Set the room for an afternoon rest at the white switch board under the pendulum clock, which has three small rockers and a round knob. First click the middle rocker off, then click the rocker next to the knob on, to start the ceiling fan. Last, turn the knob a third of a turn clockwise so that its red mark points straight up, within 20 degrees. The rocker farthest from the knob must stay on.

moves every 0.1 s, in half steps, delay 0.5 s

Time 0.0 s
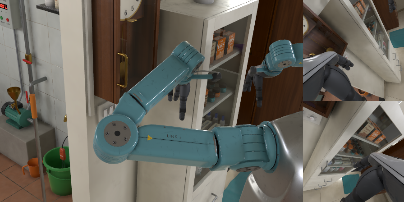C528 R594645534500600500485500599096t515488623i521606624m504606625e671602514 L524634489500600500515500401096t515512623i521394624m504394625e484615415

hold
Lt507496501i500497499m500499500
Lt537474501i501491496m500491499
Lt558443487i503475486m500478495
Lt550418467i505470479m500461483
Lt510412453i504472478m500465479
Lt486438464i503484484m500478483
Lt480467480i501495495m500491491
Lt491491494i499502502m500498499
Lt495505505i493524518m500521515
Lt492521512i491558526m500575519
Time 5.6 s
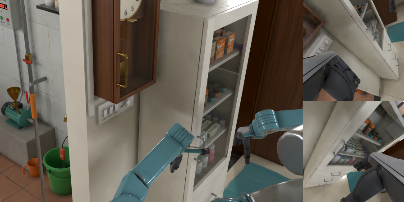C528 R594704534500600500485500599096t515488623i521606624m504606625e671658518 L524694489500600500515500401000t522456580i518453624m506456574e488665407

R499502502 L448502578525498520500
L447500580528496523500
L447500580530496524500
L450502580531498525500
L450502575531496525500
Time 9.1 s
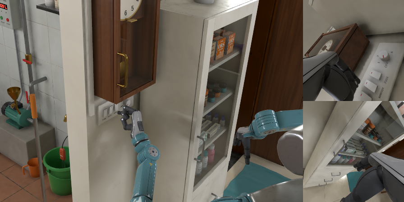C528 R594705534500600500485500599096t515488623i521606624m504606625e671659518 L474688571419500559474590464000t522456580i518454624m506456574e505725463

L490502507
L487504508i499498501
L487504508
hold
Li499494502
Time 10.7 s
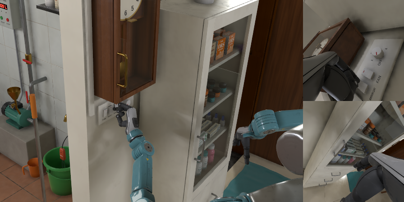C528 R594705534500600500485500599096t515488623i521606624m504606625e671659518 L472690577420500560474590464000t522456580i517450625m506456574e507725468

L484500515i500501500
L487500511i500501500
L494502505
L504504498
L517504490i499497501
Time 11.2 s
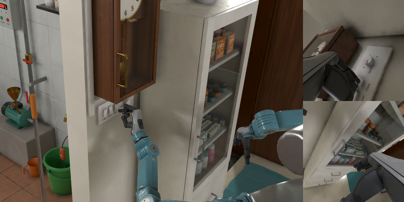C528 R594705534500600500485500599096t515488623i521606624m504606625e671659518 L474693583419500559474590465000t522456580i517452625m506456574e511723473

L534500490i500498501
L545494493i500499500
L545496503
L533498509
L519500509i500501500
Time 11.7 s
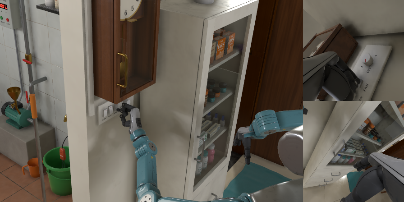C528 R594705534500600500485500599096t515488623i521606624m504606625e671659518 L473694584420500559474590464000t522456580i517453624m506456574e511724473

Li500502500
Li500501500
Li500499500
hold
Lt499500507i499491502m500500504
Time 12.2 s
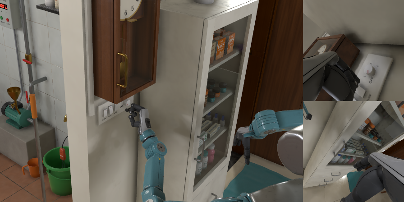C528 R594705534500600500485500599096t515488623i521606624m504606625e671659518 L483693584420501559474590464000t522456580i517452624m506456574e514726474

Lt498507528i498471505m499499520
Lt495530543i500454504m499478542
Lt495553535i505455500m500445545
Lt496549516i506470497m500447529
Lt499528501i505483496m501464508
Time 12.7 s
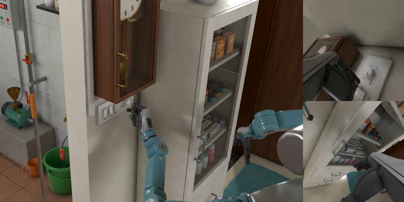C528 R594705534500600500485500599096t515488623i521606624m504606625e671659518 L484693584420500559474590464000t521456580i518454624m506456574e514726474

Lt499511498i503490497m501481500
hold
hold
L510500510t500496501i501500500m500503500
L516498519t500490501i501506500m500510499
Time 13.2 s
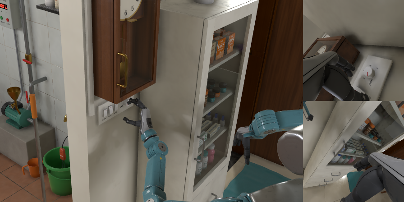C528 R594705534500600500485500599096t515488623i521606624m504606625e671659518 L484693584420500559474590464086t516506625i521403627m505407626e514726474

L518498526t500485501i501509500m500511500
L516498526t500488500i500508499m500511500
L511498525t500489500i500508499m500512500
L504498525t500488500i500510500m500512500
L496498522t500494500i500511500m500512500
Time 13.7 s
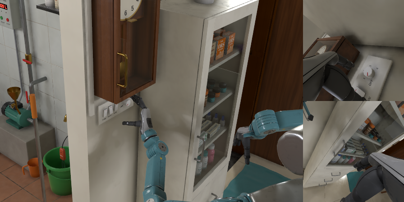C528 R594705534500600500485500599096t515488623i521606624m504606625e671659518 L485693585420500559474590464096t515509624i523400626m506396626e516726476

L491498519t500496500i500505500m500505500
L488500516t500497500i500504500m500505500
L485500517i500504500
L484500515t500497500
L486500512t500495499m500503499
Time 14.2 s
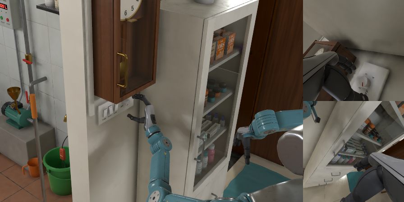C528 R594705534500600500485500599096t515488623i521606624m504606625e671659518 L487692592419500559474590465060t515489625i524415626m506415625e520722482

L487500508t500499500m500501500
L490500507
Lt500501500
L499500502
L498500499
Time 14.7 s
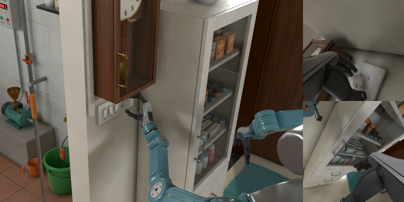C528 R594705534500600500485500599096t515488623i521606624m504606625e671659518 L484692596419500559474590464048t515485625i524422626m506422626e521717486

hold
hold
hold
Lt500495500i500506500m500506500
Lt500489500i500512500m500512500
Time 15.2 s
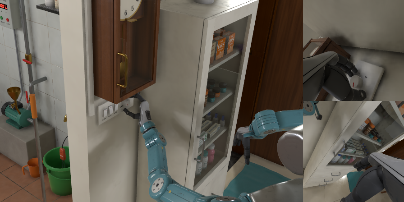C528 R594705534500600500485500599096t515488623i521606624m504606625e671659518 L482692598420500559474590464047t515484624i524423626m506422625e521715487

Lt500488500i500513500m500512500
Lt500490500i500506500m500506500
Lt500497500m500500499
Lt500498499i500504499m500504498
Lt501488496i499510497m500510496
Lt502478493i498515496m500515495
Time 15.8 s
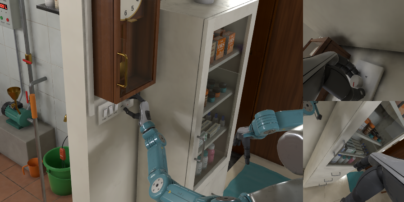C528 R594705534500600500485500599096t515488623i521606624m504606625e671659518 L482692597420500559474590464028t515475624i524433626m506432626e521715487

L500502500494500505500t502476492i498515496
L500502500479500515500m499514495
L500502500464500526500t502478492i498512496m499513495
L498502499453500535500t502480493i497511496m499512495e466506473
L498502499446500540500t502484495i498509497m500510497e456490473
L500500500446500540500t502486496i498508497m500509497
L502498501449502540500t501487496
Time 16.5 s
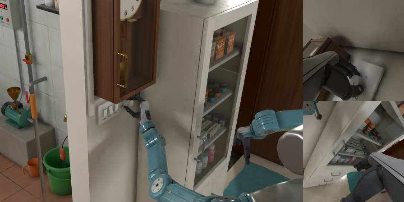C528 R594705534500600500485500599096t515488623i521606624m504606625e671659518 L482692597419500559472588461021t515471624i525437626m507434625e519716486

L503498502449502540500i498507498
L503498502442500542500t501488497i499506499m501506498
L502500501438500544500i499505499
L502502501433500548500t500486496
L500502500428500551500t500484496i499505498
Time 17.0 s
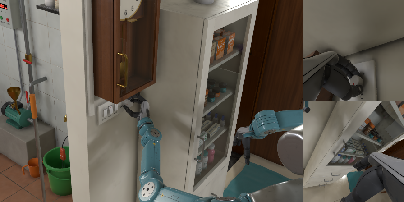C528 R594705534500600500485500599096t515488623i521606624m504606625e671659518 L482692597419500559449550430021t515472624i524437625m506434625e509711479

L500500500425500552500t500486497i499504499m500504499
L502500501425500552500t500485496i499505498m500505498
L500500503434500546500t500484496i499506498m499506498
L502500504445500539500i499507498
L503500502457500528500t500483495m500507497
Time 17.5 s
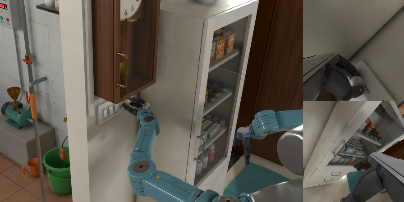C528 R594705534500600500485500599096t515488623i521606624m504606625e671659518 L482692597419499559442482420022t516474624i524438625m507436625e501684479

L503500502471500519500
L502502504486500509500
hold
Lt500485496
L504502505
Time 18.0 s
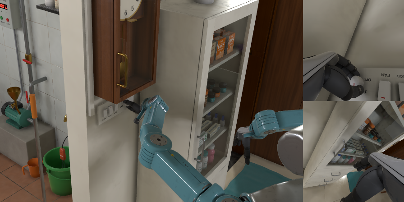C528 R594705534500600500485500599096t515488623i521606624m504606625e671659518 L482692597420499559463422450022t516473624i524438625m506435625e513671488

hold
hold
hold
hold
hold
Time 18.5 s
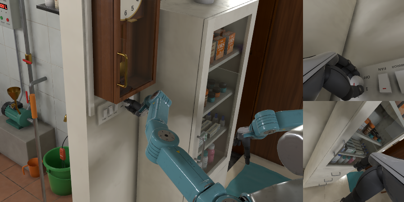C528 R594705534500600500485500599096t515488623i521606624m504606625e671659518 L482692597420500560469415458022t516473624i524438625m507435625e515671490

hold
hold
hold
hold
hold
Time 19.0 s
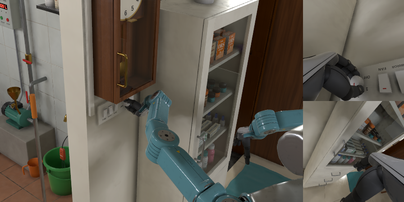C528 R594705534500600500485500599096t515488623i521606624m504606625e671659518 L482692597420500559469415458022t516473624i524438625m507435625e515671490

L505502504t499488497i499505498m499505498
L506502502t500496499i500502499m500502499
L510502500t500501500i500499500m500499500
L515502496500500500500t500501500i500499500
L528502486t500501500i500498500m500498500
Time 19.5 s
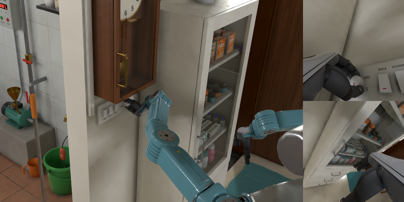C528 R594705534500600500485500599096t515488623i521606624m504606625e671659518 L482692597420500559469415458022t516473624i524438625m507435625e515671490

L540502472t500501500i500497500m500497500
L550500455t500505500i500493500m500494500
L556498440t499510500i499487500m500489500
L557500428t499515500i499483500m500485500
L552500424t499518500i499482500m500483500e465486460
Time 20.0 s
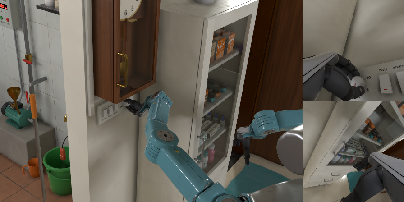C528 R594705534500600500485500599096t515488623i521606624m504606625e671659518 L484692596420500559469415458026t516476624i525436625m507434625e513670488

L540500438i500486500m500487500e475486467
L527500456t500507500e485490479
L512500477
hold
hold
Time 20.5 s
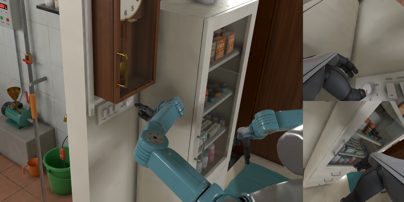C528 R594705534500600500485500599096t515488623i521606624m504606625e671659518 L498692581420500560469415458053t515487624i524420625m507420625e503666478

hold
hold
hold
hold
hold
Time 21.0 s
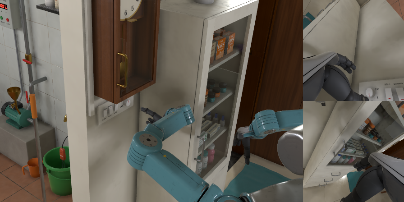C528 R594705534500600500485500599096t515488623i521606624m504606625e671659518 L503692573420500560469415458073t515497624i524409625m507410625e501665475

hold
hold
hold
hold
hold
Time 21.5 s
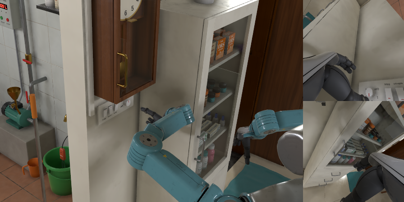C528 R594705534500600500485500599096t515488623i521606624m504606625e671659518 L502692573420500559469415457073t515497624i524409625m507410625e501665475

hold
hold
hold
hold
hold
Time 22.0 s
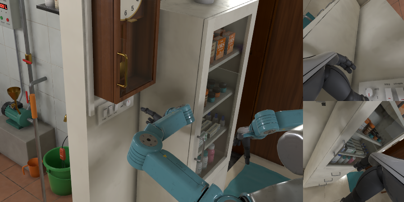C528 R594705534500600500485500599096t515488623i521606624m504606625e671659518 L503692573420500559469415458073t515497624i524409625m507410625e501665475

hold
hold
hold
hold
hold
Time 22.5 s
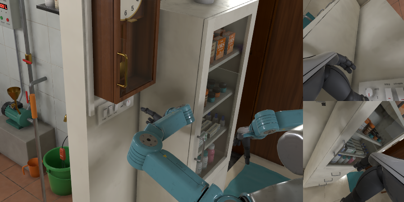C528 R594705534500600500485500599096t515488623i521606624m504606625e671659518 L503692573420500559469415458073t515497624i524409625m507410625e501665475

hold
hold
hold
hold
hold
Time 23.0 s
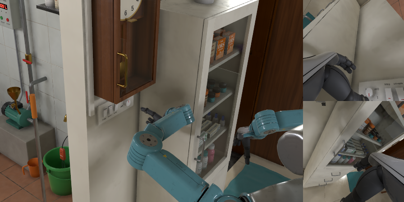C528 R594705534500600500485500599096t515488623i521606624m504606625e671659518 L503692573420500559469415457073t515497624i524409625m507410625e501665475

hold
hold
hold
hold
hold
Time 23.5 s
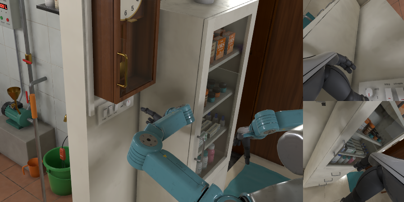C528 R594705534500600500485500599096t515488623i521606624m504606625e671659518 L503692573420500559469415457073t515497624i524409625m507410625e501665475

hold
hold
hold
hold
hold
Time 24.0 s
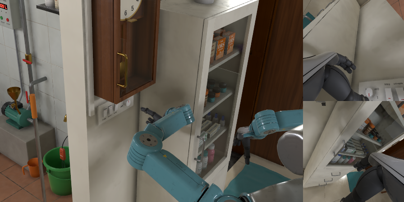C528 R594705534500600500485500599096t515488623i521606624m504606625e671659518 L503692573420500559469415457073t515497624i524409625m507410625e501665475

done
